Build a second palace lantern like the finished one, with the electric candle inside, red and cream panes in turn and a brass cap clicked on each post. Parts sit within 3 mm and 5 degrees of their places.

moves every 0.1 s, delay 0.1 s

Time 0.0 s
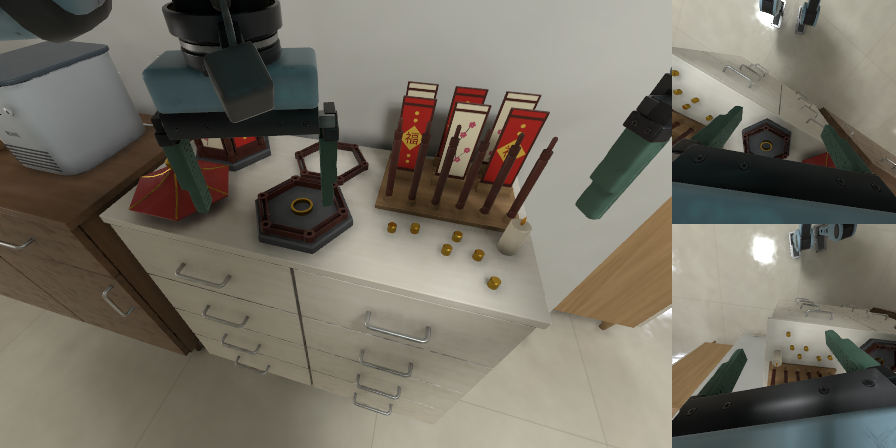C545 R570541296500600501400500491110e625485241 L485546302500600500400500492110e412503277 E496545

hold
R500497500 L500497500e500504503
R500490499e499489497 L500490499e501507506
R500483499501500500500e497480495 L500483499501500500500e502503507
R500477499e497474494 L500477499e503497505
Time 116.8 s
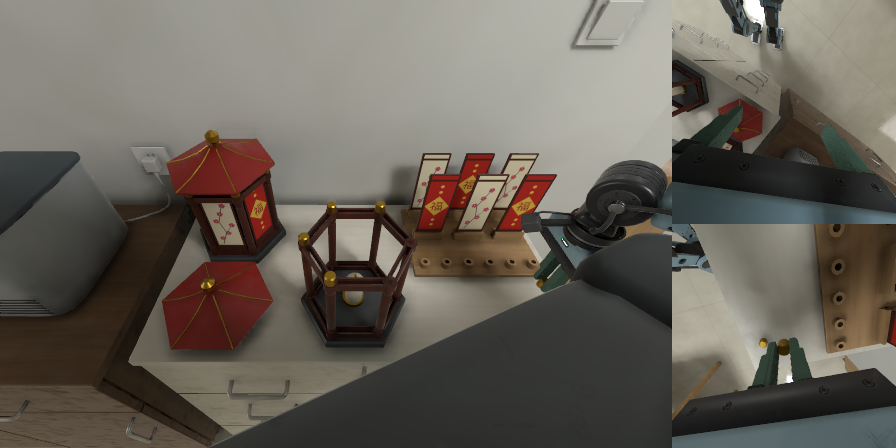C546 R597613324501600500499500600016e643537266 L428552258500600500408500461110e368521216 E477546

R462469498
R456478498
R452484497
R451487496
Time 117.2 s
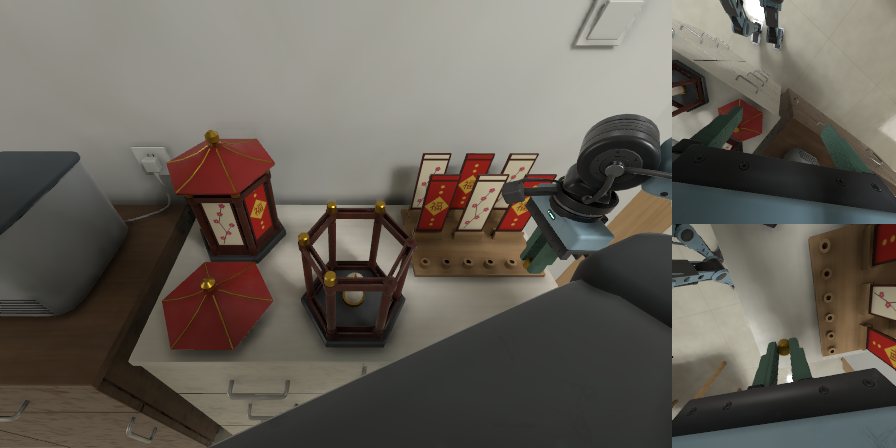C546 R582598323501600500499500600016e641539275 L428552258500600500408500461110e368521216 E477546

R450489494
R450489492
R451488490e471506544
R452488489
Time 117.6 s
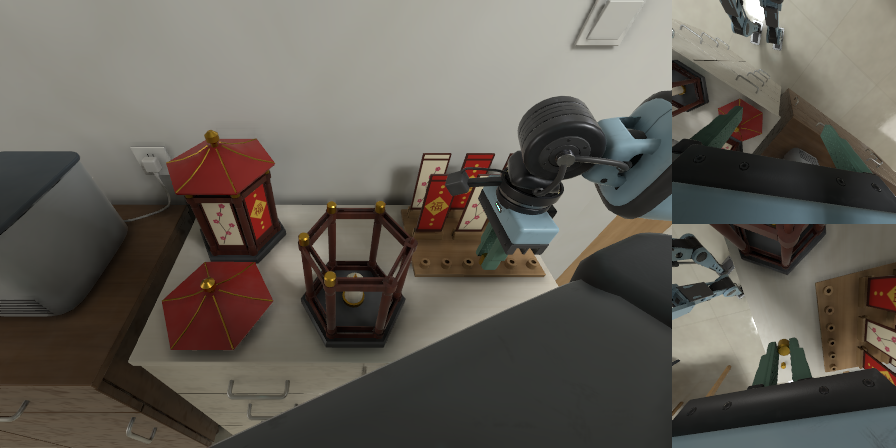C546 R560593320501600500499500600016e631544294 L428552258500600500408500461110e368521216 E477546

R452488487
R452489485
R452488485
R454490486
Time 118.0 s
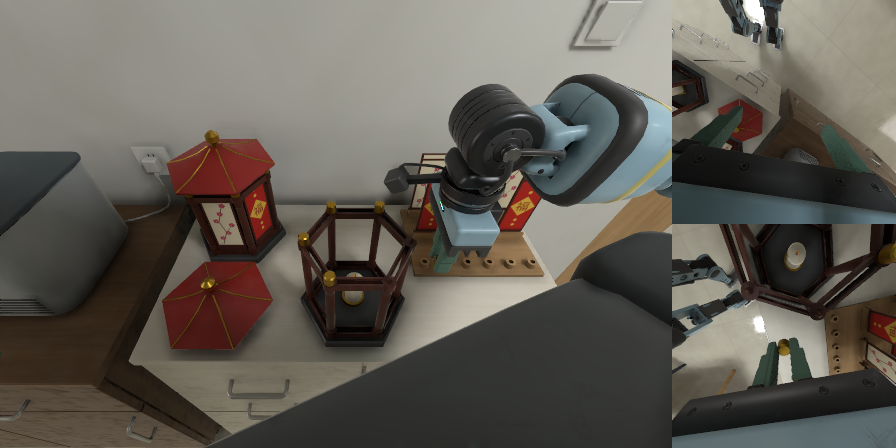C546 R538588315501600500499500600016e614546313 L428552258500600500408500461110e367521216 E477546

R465497489e463498523
R478504492
R489504496
R496502499
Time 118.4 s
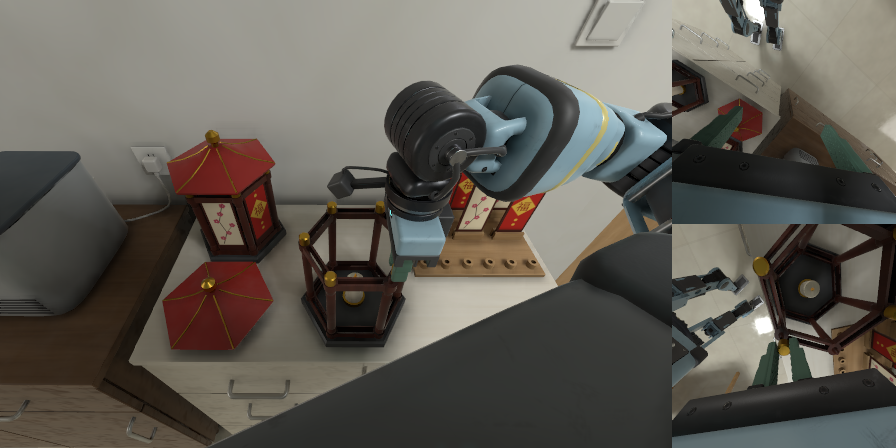C546 R523586310501600500500500600016e597546324 L428552258500600500408500461110e368521216 E477546

hold
hold
hold
R500501500
R499502500
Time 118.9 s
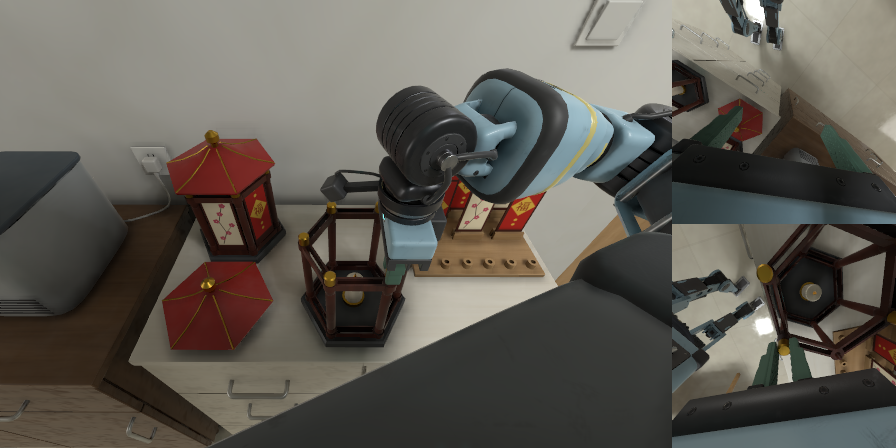C546 R522587309500600500500500600016e596546324 L428552258500600500408500461110e368521216 E477546

R499504500
R500505500
R500504500
R500504500
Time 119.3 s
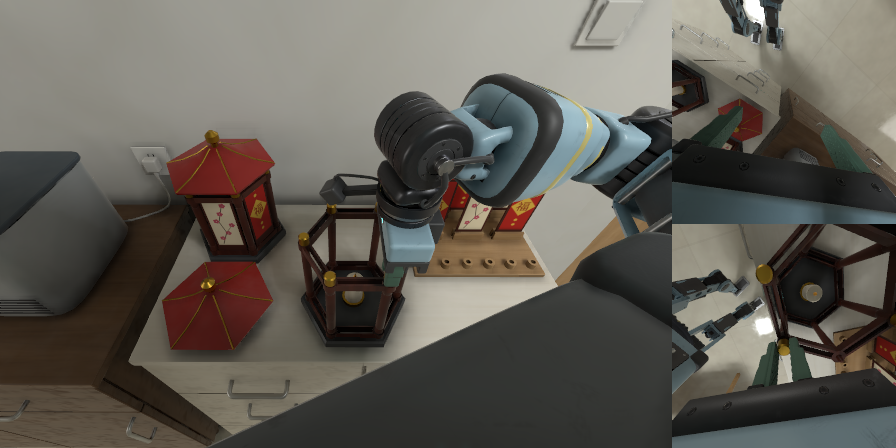C546 R522588309500600500500500600016e596547324 L428552258500600500408500461110e368521216 E477546

R500504500
R500505501
R500505500
R500505500
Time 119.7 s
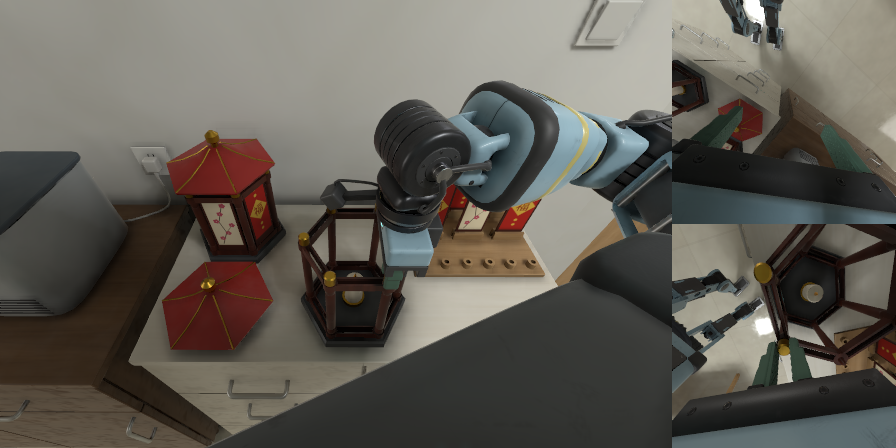C546 R521590310500600500499500600016e596548324 L428552258500600500408500461110e368521216 E477546

R500507500
R500509500
R500510500
hold
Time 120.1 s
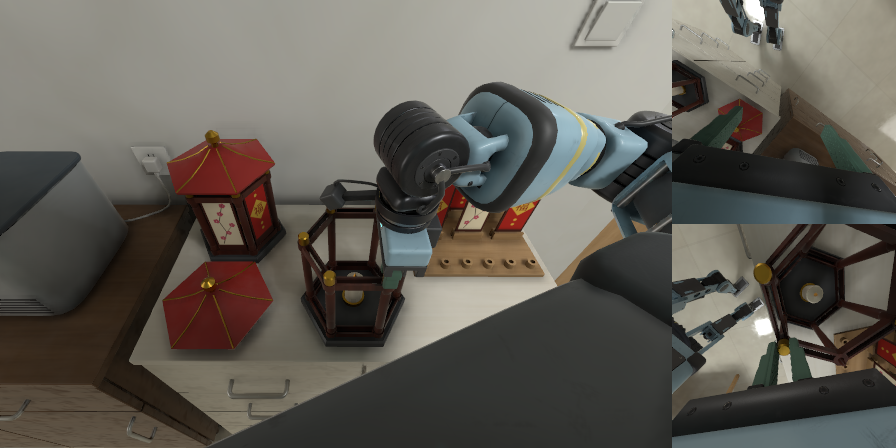C546 R521590310500600501500499600016e596548324 L428552258500600500408500461110e367521216 E477546

hold
hold
R501504500
R501500500499499500516
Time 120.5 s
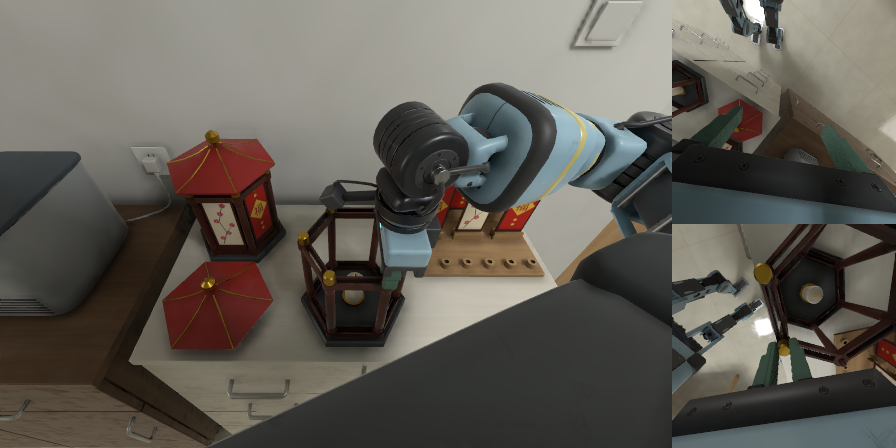C546 R521590310500600501500499600016e596548324 L428552258500600500408500461110e368521216 E477546

R501499500
hold
hold
R501498500
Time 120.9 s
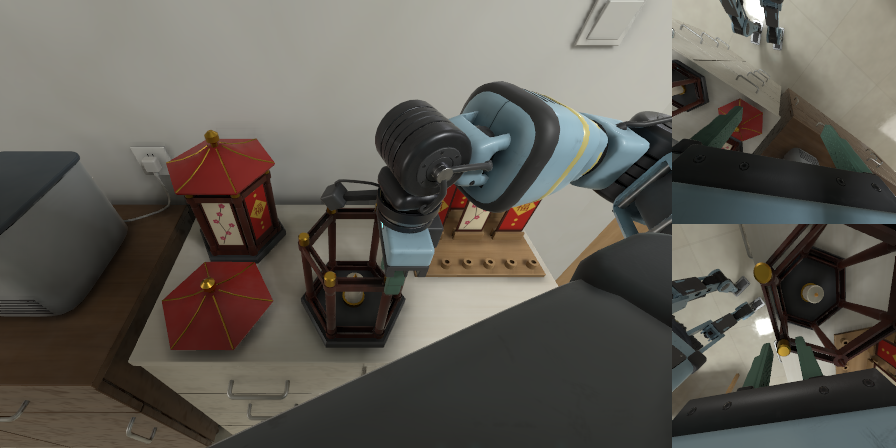C546 R522590309500600500499500600032e596548324 L428552258500600500408500461110e367521216 E477546

R504488501
R511480503
R527491508
R543509511
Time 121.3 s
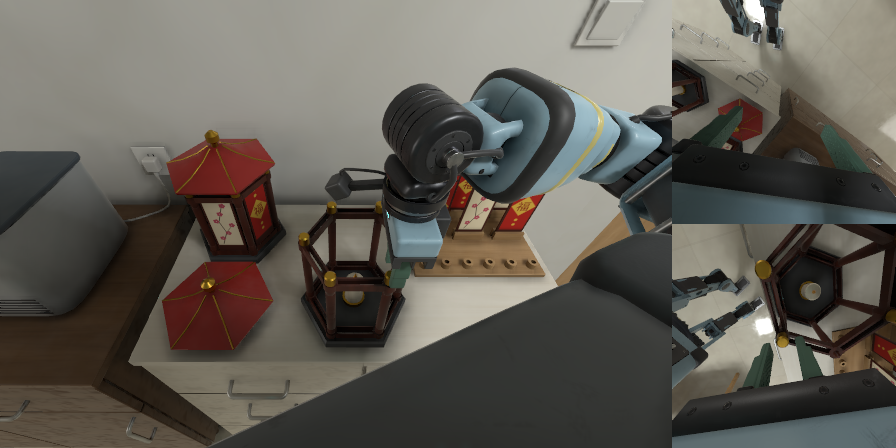C546 R524585310500600500499500600032e598546323 L428552258500600500408500461110e368521216 E477546

R550517513
R550518513
R549519511
R549520508
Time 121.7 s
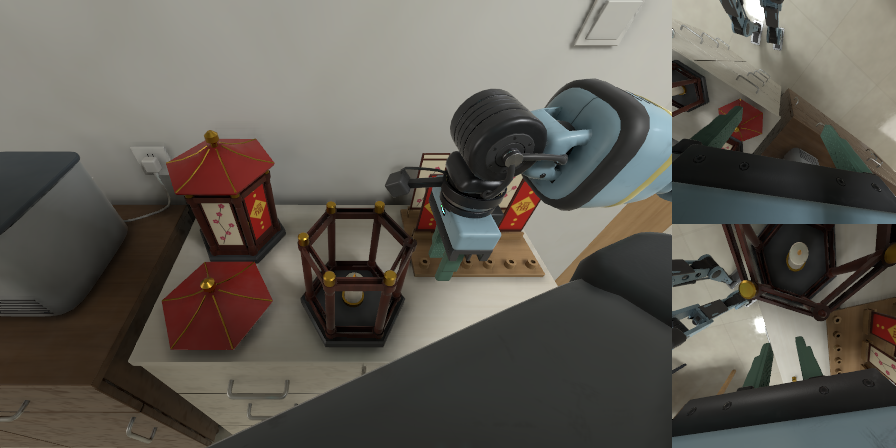C546 R544591316500600500499500600032e619547308 L428552258500600500408500461110e367521216 E477546

R549521505
R549523502501500500503
R548524499
R547524496e517487455
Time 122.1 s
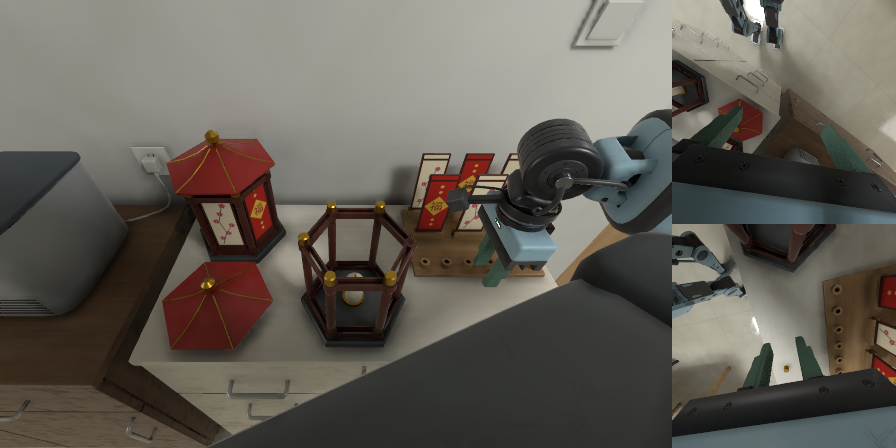C546 R566600318500600500499500600032e636543286 L428552258500600500408500461110e367521216 E477546

R546525493e514487457
R545526490e510487460
R546526489
R545529488499500499500
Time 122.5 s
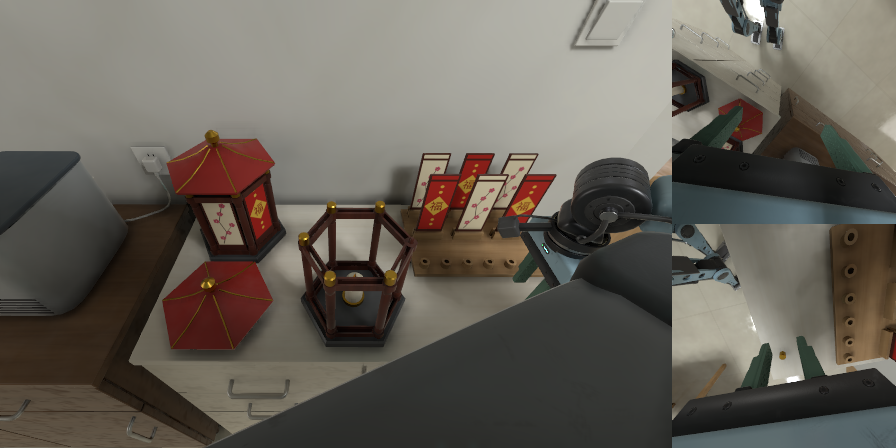C546 R586611316500600500498500600035e643537267 L428552259500600500408500461110e368521216 E477546

R541530490
R536534491
R523534494
R509530497e500507508
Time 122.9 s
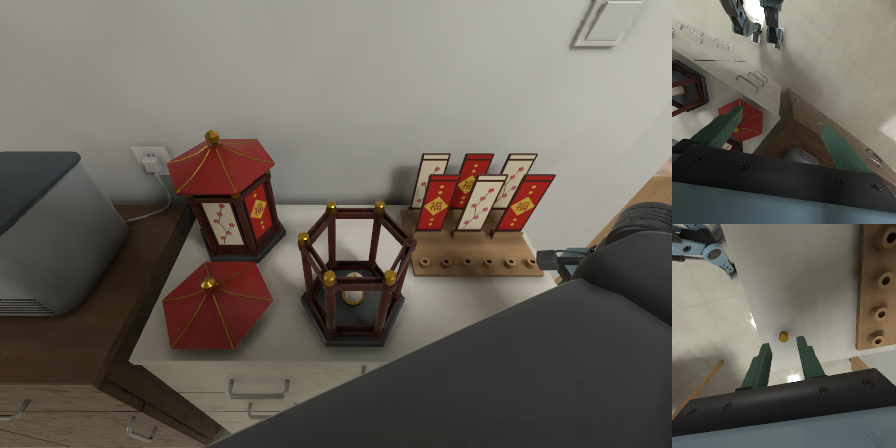C546 R604625311501600499498501600035e644532258 L428552258500600500408500461110e367521216 E477546

R501518499
R499506501
R500501500
hold
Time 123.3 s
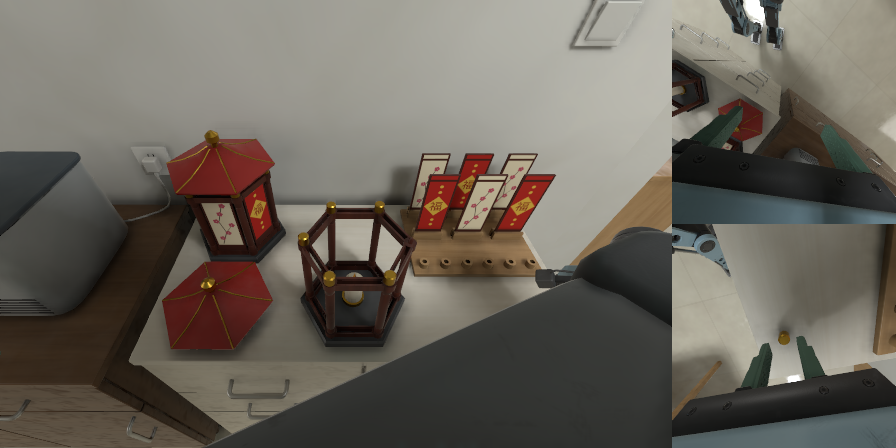C546 R606634311501600499498501600035e644534261 L428552259500600500408500461110e367521216 E477546

hold
hold
R499509501500501500500
R499517501500502500500
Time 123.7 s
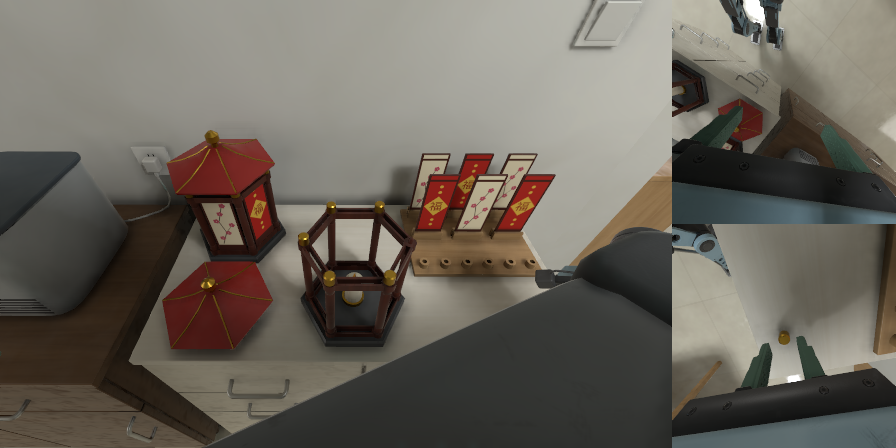C546 R606634311501600500499500600035e644534261 L428552259500600500408500461110e367521216 E477546

R499516500
R500510500
R500505500
hold
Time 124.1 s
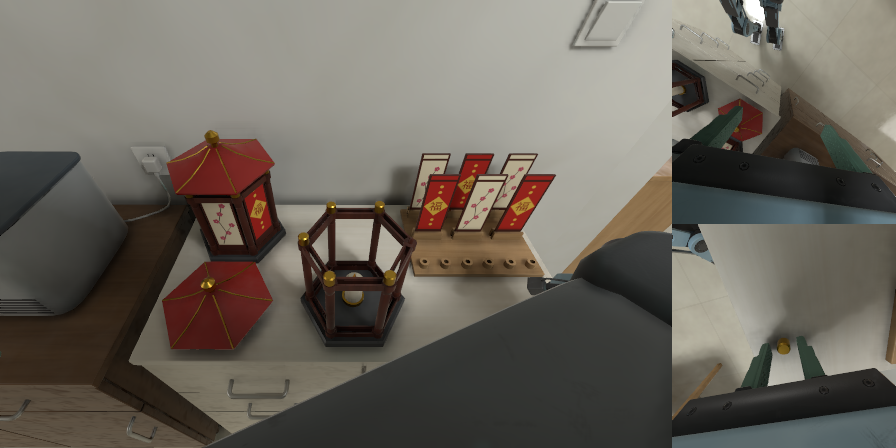C546 R606640311501600499500501600035e643536265 L428552259500600500408500461110e367521216 E477546

hold
R500500500500500500465
hold
hold
hold
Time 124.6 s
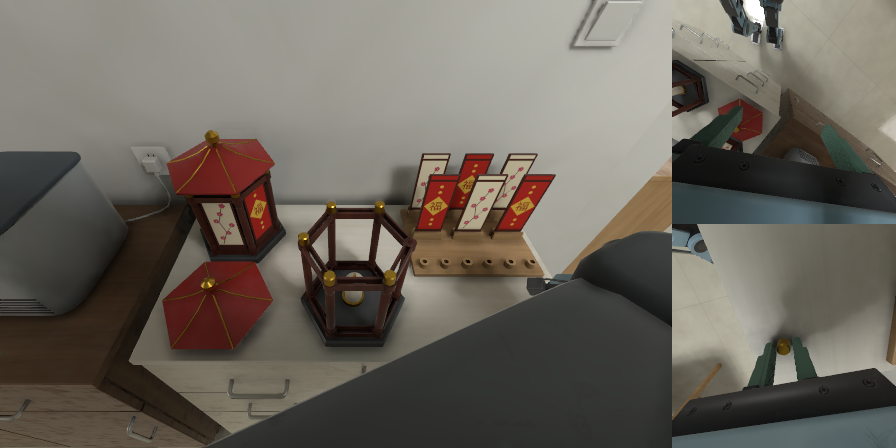C546 R606640311501600499500501600017e643536265 L428552259500600500408500461110e367521216 E477546

R500498500
R500486500
R499471500
R498458500e502490476
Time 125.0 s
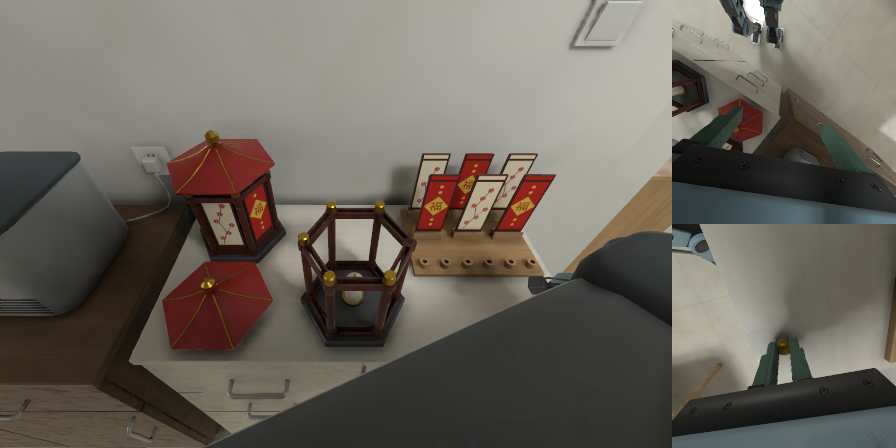C546 R606638311501600499500501600016e643535263 L428552258500600500408500461110e367521216 E477546

R496450501e501491475
R491448502500499500500e500493481
R483450504e500497491
R474455507e500503505
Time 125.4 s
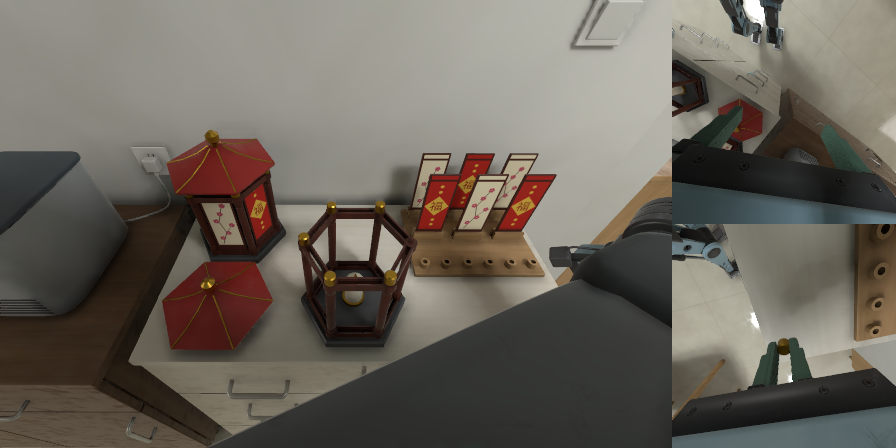C546 R604617311501600500500500600016e644531253 L428552258500600500408500461110e367521216 E477546

R465461510
R458469512
R453476513
R450483513500499501500
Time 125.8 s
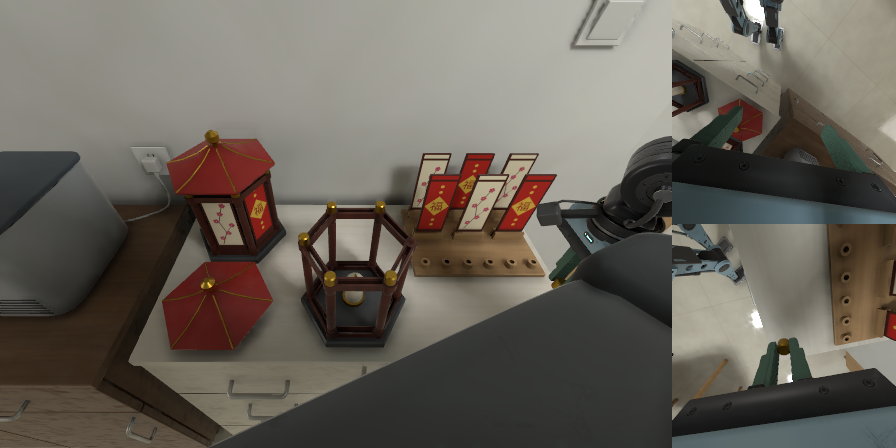C546 R590599315501600500499500600016e644533261 L428552258500600500408500461110e368521216 E477546

R449486513
R449487514
R449487514
R449487513
